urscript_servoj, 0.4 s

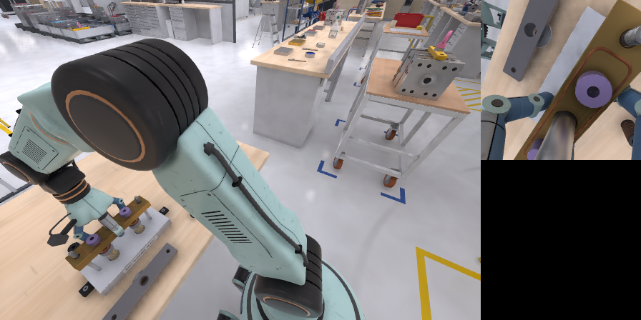R joints -7 17 97 3 70 12, 409 67 972, -25 3 -97, 96 -11 -25, 65, tips 0 -17 141, 39 34 144, -39 34 145. Torso joints 216. Base. Head -66 45. Camera 9 135 1467, 29 -65 -70, -92 -40 0
servoj([-0.1226, 0.2916, 1.6958, 0.0442, 1.2232, 0.2161])
rq_move(139)
set_thumb([0.000, -0.017, 0.141])
set_index([0.039, 0.034, 0.144])
set_middle([-0.039, 0.034, 0.145])
set_torso([0.216])
set_base([0.000, 0.000, 0.0000])
set_head([-1.1560, 0.7768])

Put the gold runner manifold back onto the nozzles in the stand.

servoj([-0.1217, 0.2991, 1.7016, 0.0435, 1.2054, 0.2139])
rq_move(166)
set_thumb([0.000, 0.014, 0.116])
set_index([0.037, 0.011, 0.143])
set_middle([-0.036, 0.011, 0.143])
